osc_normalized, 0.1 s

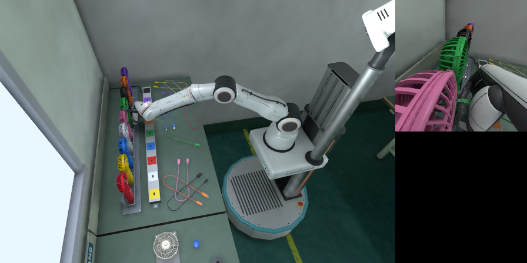R 830 -398 59, 46 -12 -88, -18 -98 4, 0, tips 21 53 153, 26 80 157, 9 64 89, -15 62 79, -31 59 72. Base. Camera 675 661 1137, -15 -62 -77, -97 24 -1

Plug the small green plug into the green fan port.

[0.003, -0.005, 0.001, -0.020, -0.002, 0.000, 1.00, 0.000, 0.000, 0.000, 0.000, 0.000, 0.000, 0.000, 0.000, 0.000, 0.000, 0.000, 0.000, 0.000, 0.000, 0.000, 0.000, 0.000, 0.000]
